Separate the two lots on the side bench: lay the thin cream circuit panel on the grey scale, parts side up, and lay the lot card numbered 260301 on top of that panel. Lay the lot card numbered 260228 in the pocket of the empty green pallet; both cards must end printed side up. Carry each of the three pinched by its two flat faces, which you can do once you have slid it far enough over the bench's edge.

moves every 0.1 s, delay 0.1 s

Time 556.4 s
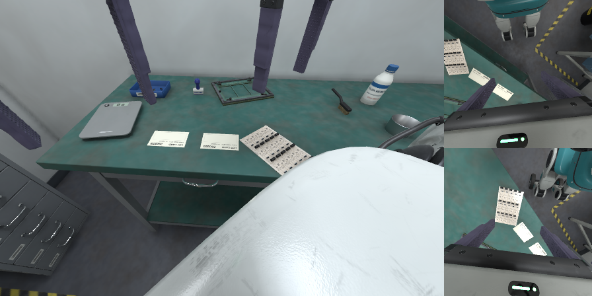C546 R532536335500600500424500435128e599487305 L461532297500600500424500435128e427477231

hold
R500497500 L500497500
R500491500e500491500 L500491500e500491500
R500483500e500482500 L500483500e500482500
R500477500e500478500 L500477500e500478500
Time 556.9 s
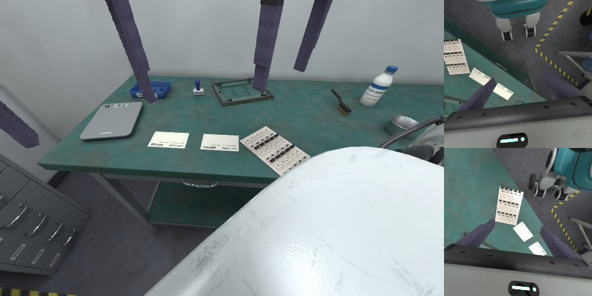C546 R532535335500600500424500435128e599488305 L461531297500600500424500435128e428479231

R500475500e499478499 L500475500e501479500
R500477500e499479499 L500477500e501480500
R500480500e500480500 L500480500e500480500
R500481500e500480500 L500480500e500480500
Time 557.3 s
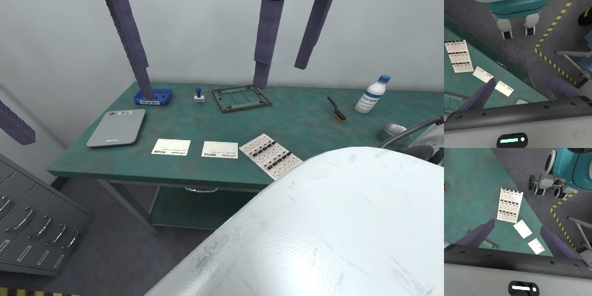C546 R532534335500600500424500435128e598487305 L461530297500600500424500435128e428478231

R500482500e501481500 L500482500e499480500
R500487500e502483501 L500487500e498481500
R500494500 L500494500
hold
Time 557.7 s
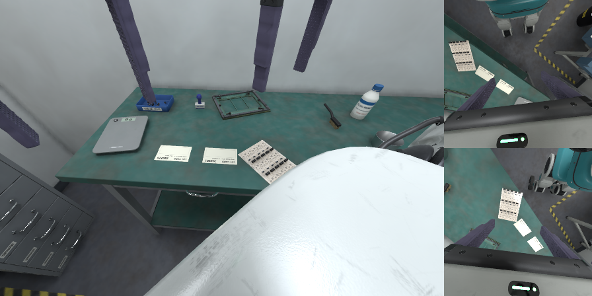C546 R532536335500600500424500435128e598488305 L461532297500600500424500435128e428478231

hold
hold
hold
R505520502503507497460 L505516505507503496460
R510541504506514493460 L510532509513505492460
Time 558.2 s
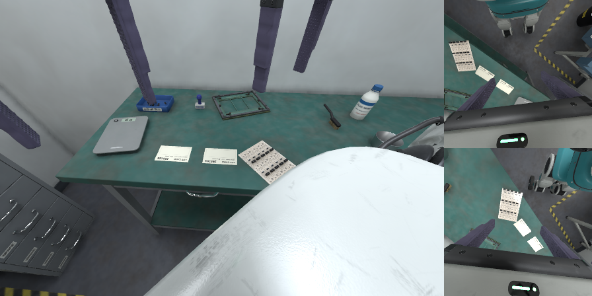C546 R532535335500600500424500435128e599487305 L461532297500600500424500435128e428477231

R512549504506516491460 L511538510515506491460
R514549504506515491500 L511537511516506491500e470513486
R517550503505515491460 L513536511515507490500e472515487
R518550503505515490460 L515535509515507490460
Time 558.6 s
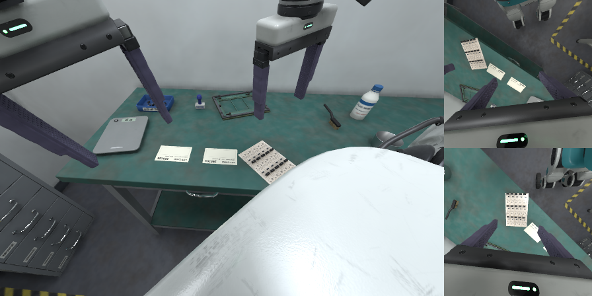C546 R537555337513599507413515453103e599488306 L466547301513597521420523444107e415482225

R517549505504514489460e480491512 L517534509514506489460
R515547507503514489460e472491518 L520532508513506488461
R514544510502515490460e467495524 L526530506512507487500
R512542511502515490460 L531528505511507487500
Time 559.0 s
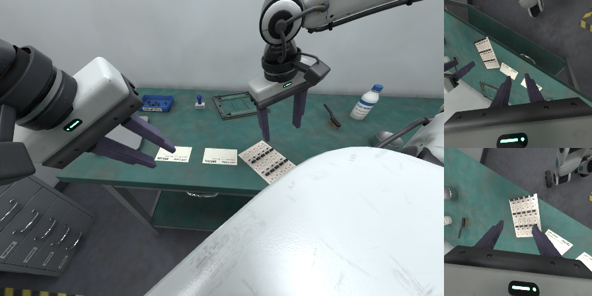C546 R545577339531595508409532475069e591485312 L473562305531587538421546459028e405491223

R510540512502514491480e469512531 L535526504510506486500
R507540511502512492500e477522532 L538524503509507485500
R505539507501508496500 L540523502508507484500
R502535503501503499500 L538521501507506484500
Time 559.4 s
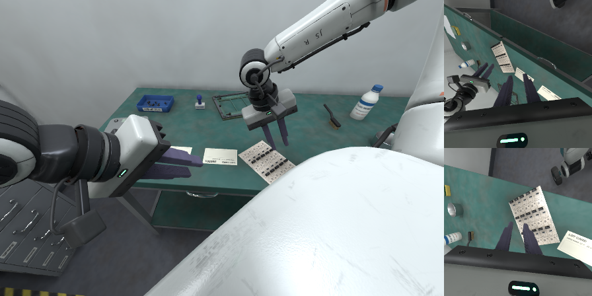C546 R549595343546589502411546495028e576490326 L488574307552572546430567475028e401501227

R500521500 L523512499504504490500
L508504499
R500500500
hold
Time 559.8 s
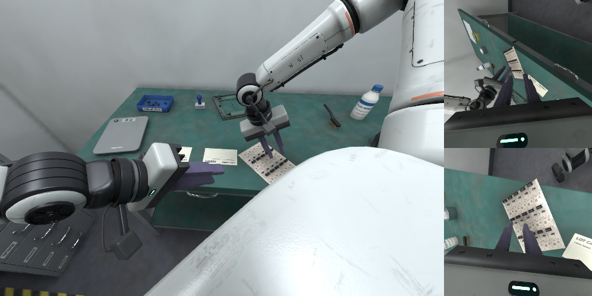C546 R550605344547588501412547498028e572495331 L499579307565560546439578484028e401508233

hold
hold
R499505500
R499510500
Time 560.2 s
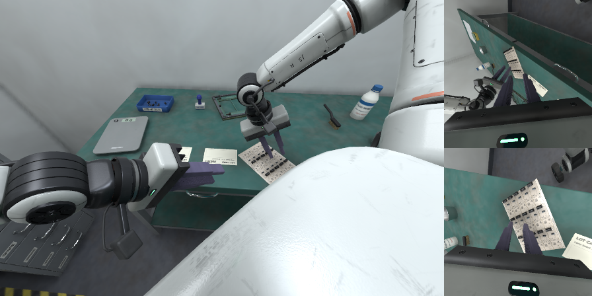C546 R550605344547589501412547498028e573495331 L499579307565560546439578484028e401508233

R500512501
R500511502
R499511502
R499511501
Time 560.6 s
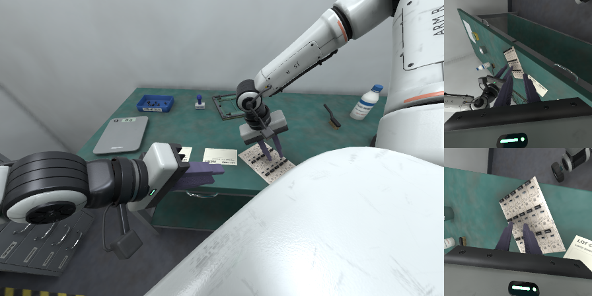C546 R550610345547588501412547498028e570497333 L499579307565560547439578484028e401508233

R500507500
R500503500500500500500
hold
hold
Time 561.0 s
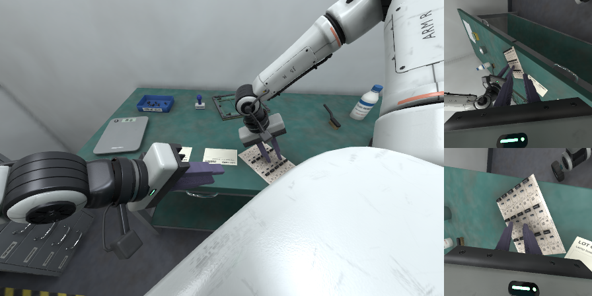C546 R549612345547588501412547498027e569498334 L498579307565560547439578484028e401508233

R502503483500507502500 L514509500502502493500e498520508
R503503466500515504500 L529518499504504486500e491555513
R504503457500519504500 L534522497505505483500e489581510
R504503457500518504500 L531521498505504482500e495582504
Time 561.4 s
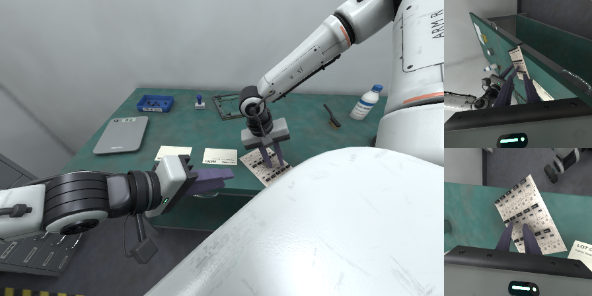C546 R550612336543590496411543511027e572498333 L507584306574549546449586489028e399518236

R503503471499512502500 L529522497504503481500e503572501
R502503487499505501500 L529522496503503481500e510559502
L527523496503503481500e516549505
L527523495502503482500e520543506
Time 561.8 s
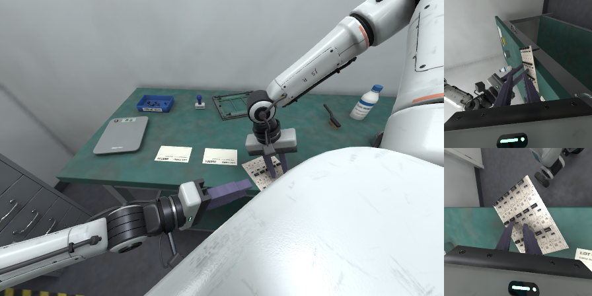C546 R550613327539592490412540524028e578498331 L520594305587524543475597496028e400549238

L524524496502502484500e523539507
L521526496502502486500e525535507
L513530498502501491500e522528505
L506532499501500496500
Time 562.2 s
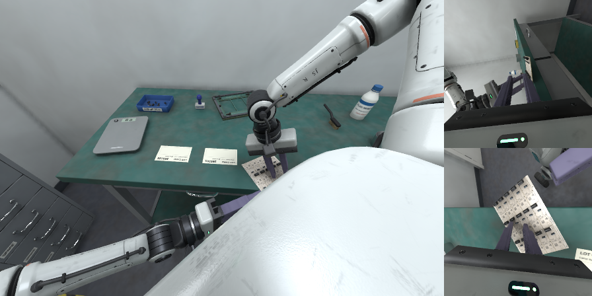C546 R550612327539592490412540524028e578498331 L529605303591502540498600500028e410566241

L501522499
hold
hold
hold
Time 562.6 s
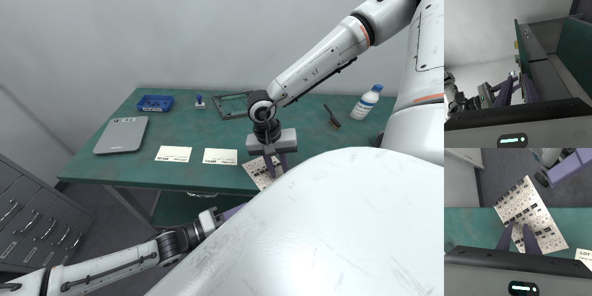C546 R550612327539592490412540524028e578498331 L530612302591500540500600501028e415572242

hold
L500500501
hold
L500500502
hold
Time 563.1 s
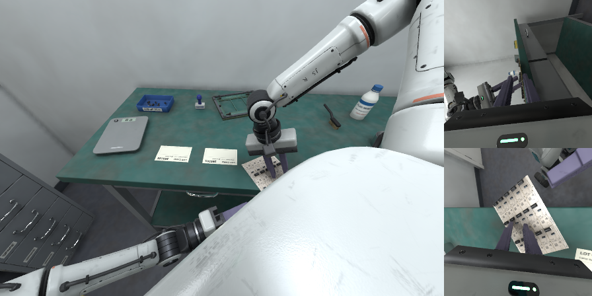C546 R550612327539592490412540524028e578498331 L530612303591500541500600500028e415572242

hold
hold
R501502494
R501499491
R502485495500500499500
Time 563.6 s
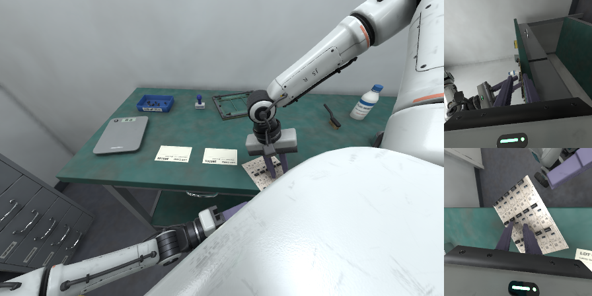C546 R550612326539592490412540524028e578498331 L530612303591500541500600500028e415572242

R504468505502500498500 L502501501
R509459519505500496500e510477479 L510505504
R513461528507500494500 L518508508
R509476521505500495500 L520506509
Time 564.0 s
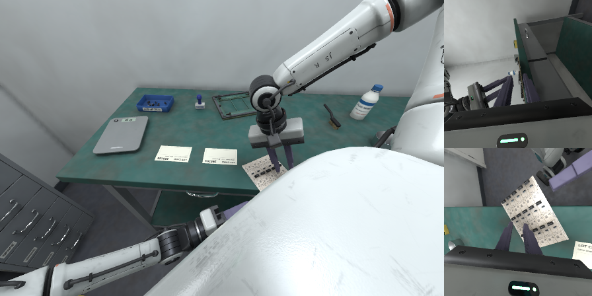C546 R552601328541591493413542525028e582492325 L532613304591500541500600500028e416573243

R503492508 L518502509
R501499501501500499500 L517501508
L515500507
L509500505
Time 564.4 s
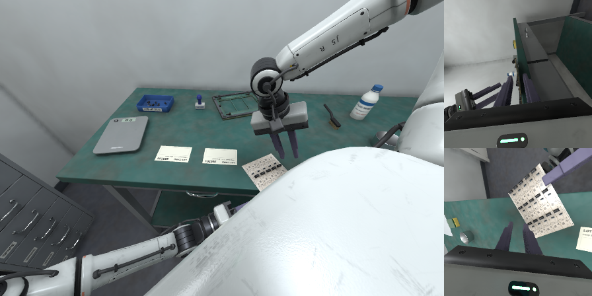C546 R555595334545589498414544528028e582489322 L540615307591500540500600500028e424575246

hold
hold
hold
hold
hold
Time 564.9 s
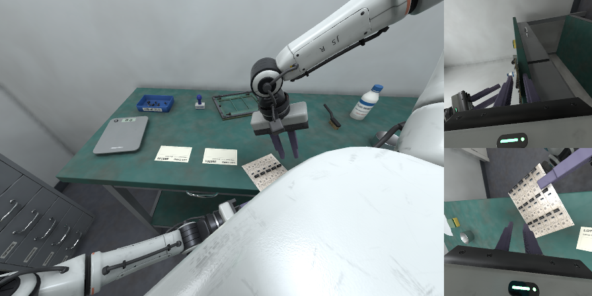C546 R555595334545589498415544528028e582489322 L542615309591500541500600500028e426576247

L500500499
hold
L500500499
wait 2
L502500497
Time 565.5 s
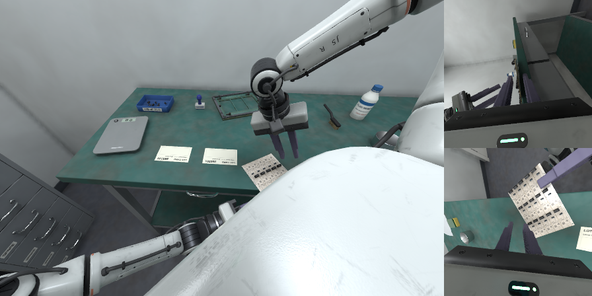C546 R555595334545589498415544528028e582489322 L542615308591500541500600500028e426576247

L504500495
L503500496
hold
hold
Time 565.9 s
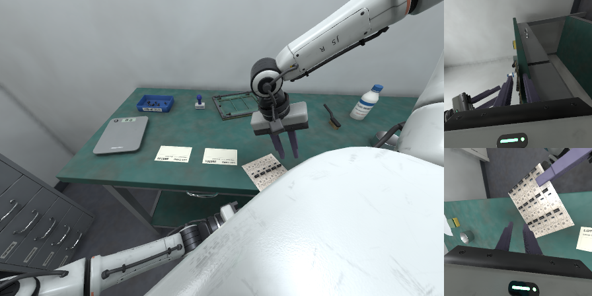C546 R555595334545589498415544528028e582489322 L543615307591500541500600500028e426577246

L501500500500500500472
hold
L500500500
hold
R499500500499501501500 L500497500
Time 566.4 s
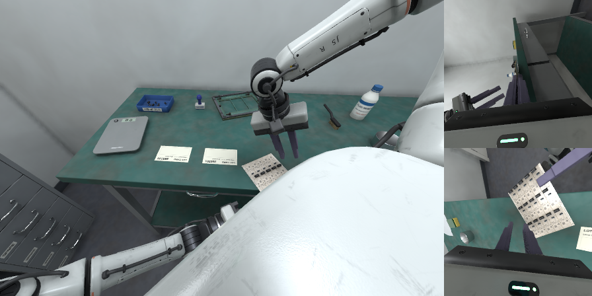C546 R555595334545589498415544528028e582489322 L543615307591500541500600500002e426577246

R493496499497505505500 L499484499
R486491499495510510500 L495471500500499500500
R483489499493512512500 L482472506499496500500
R483489499493512513500 L469481513499493500500
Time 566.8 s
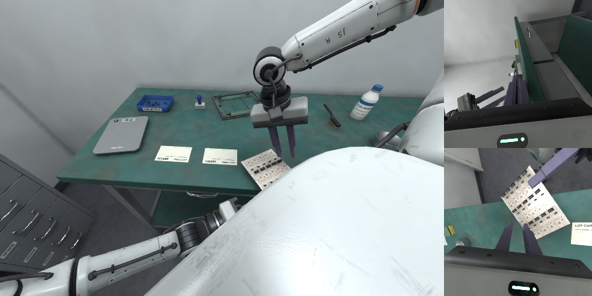C546 R551592333535593489413537534028e587490320 L542607307591501542499600499001e422575245

R483489499493512513500 L459489519498490500500
R484489498493513512500 L453493521498488501500
R484489498493513512500 L451495522498487501500
R484489499493513512500 L450496522497487501500
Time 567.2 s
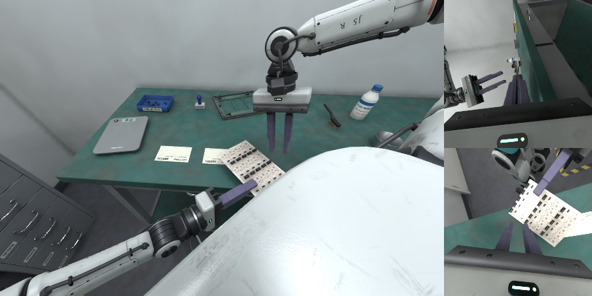C546 R543587333513596474415524547028e596496318 L523603315583505556498600495001e411575236

R486491501493513511500 L451496522497487501500
R487493502494513510500 L451496523498487501500
R489494502494513510500 L450496523498487501500
R490495503494514510500 L450496523498487502500
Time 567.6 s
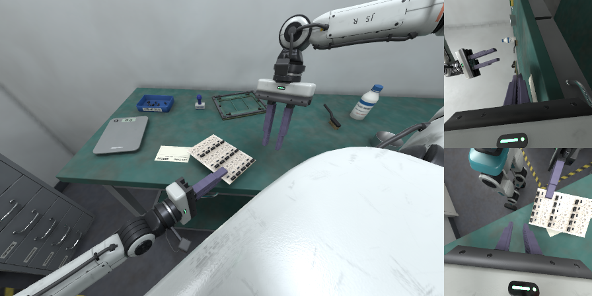C546 R537583333491593465423516561028e603502315 L502601325570509571497599490001e405578224

R492496505494515509500 L451495523497487502500
R494498507495515508500 L451496523497487501500
R495499508495516507500 L450496523498486501500
R496500508495516507500 L450496523498486502500
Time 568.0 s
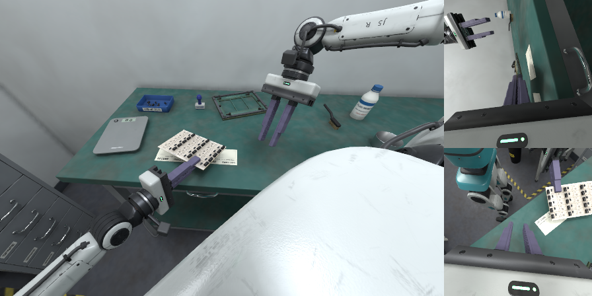C546 R534582336470587461437512576028e607506312 L480599335555515582497599484001e405585215

R498502510495516506500 L450496524497486502500
R500503511495517505500 L451496524497486502500
R501504512495517505500 L451497524497486501500
R502505512495517504500 L451496524497485501500
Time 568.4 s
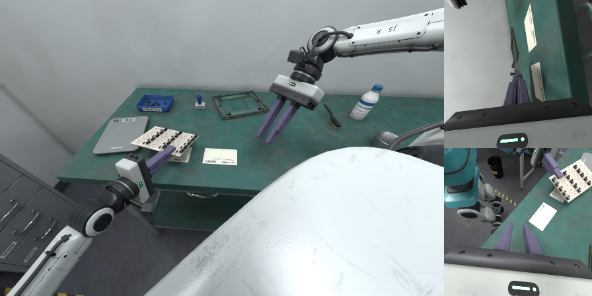C546 R533583340453581464457514589028e610506309 L458598345537520591498598479001e410591212

R502505512495518504500 L451495525498485502500
R502505513495518504500 L452496525498486502500
R502505513495517504500 L452496524497486502500
R502505513495517504500 L452495524497485502500e510496521
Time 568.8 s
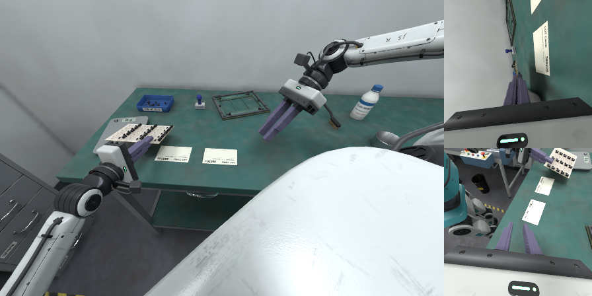C546 R534585346439575473480519596028e612505306 L437596356517525595501597474001e415593217

R502505512495518504500 L454496524497486502500
R502505512495518504500 L458498522498487502500
R502505512494517505500 L469503517498490502500
R502505513494517505500 L480508511499494502500
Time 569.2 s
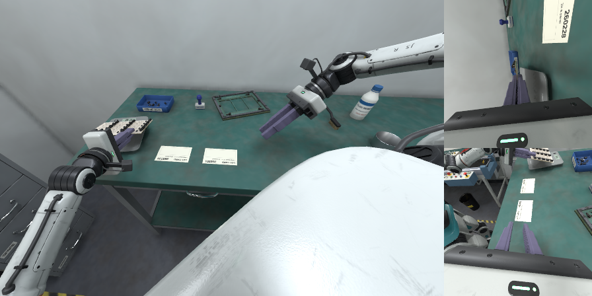C546 R535587351429569484505527596028e613505303 L417596366497530595504595470001e419591227

R502506513495518504500 L490514506500497501500
R501505511496517503500 L497517502
R501503507497510502500 L500511500
hold
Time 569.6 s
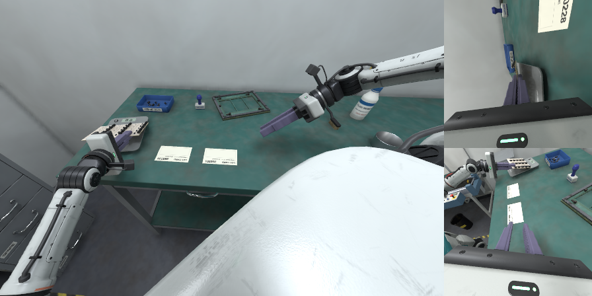C546 R536590356423564498526535590028e615506301 L413602368493531595505595469001e422591229

L501500500
hold
hold
hold
R501502505498508502500 L500501500493500499526
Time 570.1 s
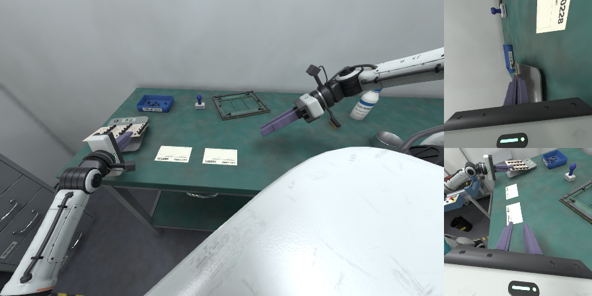C546 R536590356423563498527535590028e615506301 L413602368493531595505595469001e422591229

R502504510496515504500 L500503498486500498500
R502505513495518504500 L501506496484500498500
R502505514494518504500 L501511494484499498500
R502505513494518504500 L501514491484499497500
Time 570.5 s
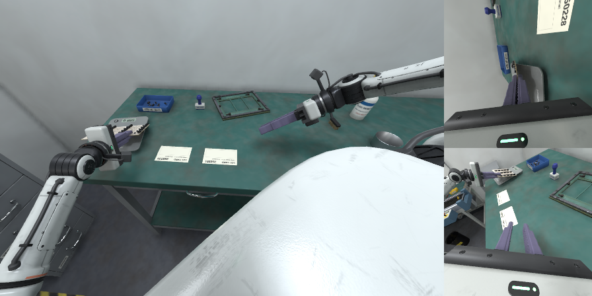C546 R536591361420560511543542580028e616507299 L414603367493547588506588454010e420586233

R502505513495518504500 L501502492489500498500e492487507
R502505512495517505500 L501502490493500499500
R502505512495517505500 L501502489496500500500
R502505512495518504500 L502501490497500500500
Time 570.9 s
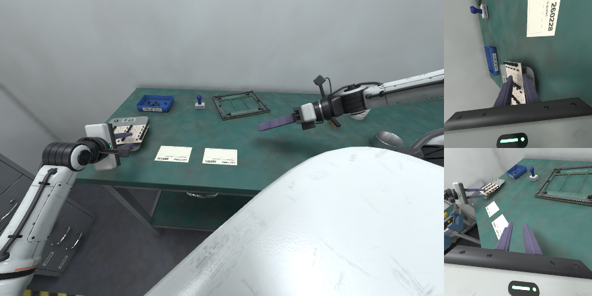C546 R537594366421555527558552562028e618508297 L414605363494559581508581441028e418582236

R502505513495518504500 L501498490
R502505513495517504500 L501491490499501499500
R501506512494517504500 L501483489
R500505511494517503500 L502474489499500500500
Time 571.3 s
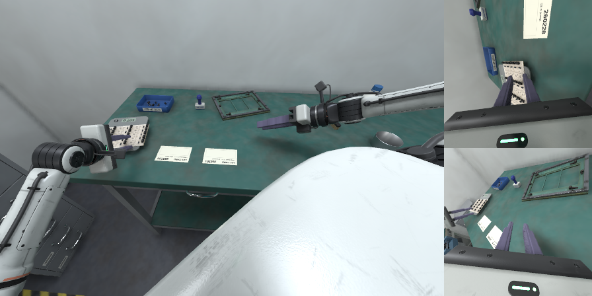C546 R538596372427554543569560541028e620512294 L415603358495561579508579440027e416583233

R499504509494515503500 L502471490
R499502505496509502500 L501481494
L500494498
R500500500500501500500
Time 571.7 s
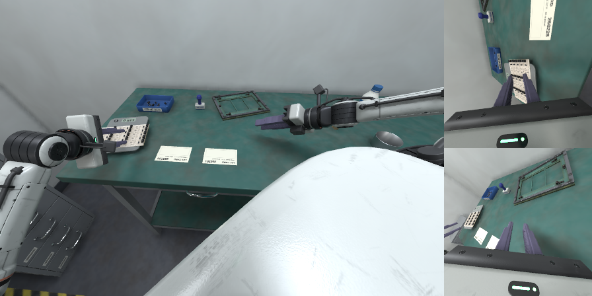C546 R538597375434555552572565523028e621516294 L415594355494562579508579439027e414581233

R500500500
hold
R499500500 L503500499501501500500
R494501501496505500500 L519504488506504499500
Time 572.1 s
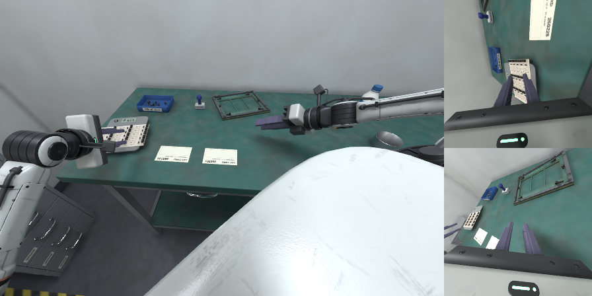C546 R538597375434554552572565523028e621516293 L415593355495561579508579439027e414581233

R489502501492510500500 L536507475510507498500e502530463
R483503497490510499500 L544508468513509498500e504533455
R480502495489509498500 L545508467513509498500e507530453
R475502491487507497500e482483525 L544509466513509499500
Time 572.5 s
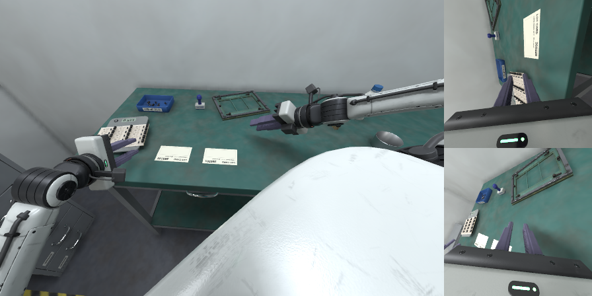C546 R532598375441561553575566506028e619515298 L430596344505549587504587451027e415591220

R470501488485505496500e478482528 L543508465513509500500
R465501484484503495500e479493529 L540508464513508500500
R462500481484501495500e484509528 L539507464513507500500
R463499480484500496500 L537507467512506500500
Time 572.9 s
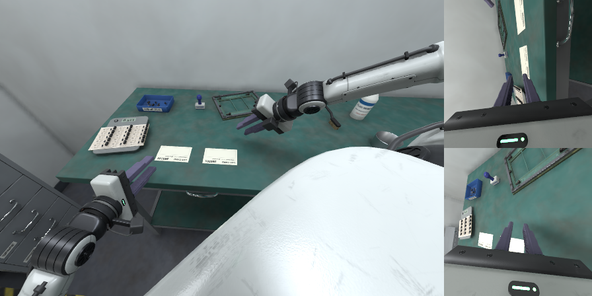C546 R519599369450576541579560486028e611509309 L448600329515531594500595469027e420602199

R464499481485500496500 L535506471511506500500
R468500484486500496500 L535507473510506499500
R473503487488501496500e484591523 L536508475510505499500
R477507488490501497500e473582518 L536508475510505499500
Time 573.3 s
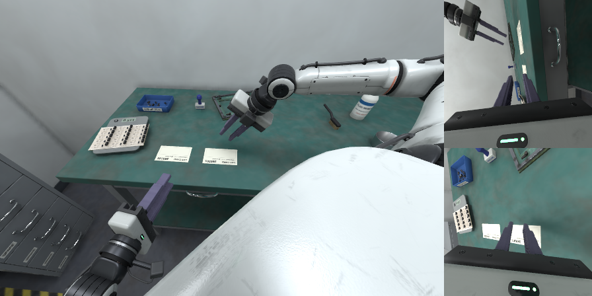C546 R504599361455586523582550474028e607530321 L464602316523515596498599485027e428606181

R482517491494500498500 L536511476510505498500
R491527496497500499500 L533515478509505498500
R498520499 L523523485506504499500
R500508500 L510530493
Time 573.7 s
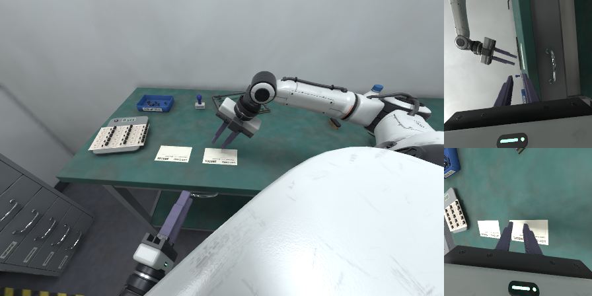C546 R498607358457589515584546469028e599554326 L479608306530501595500600499027e436607170

L503522498501501500500
L501508499
hold
hold
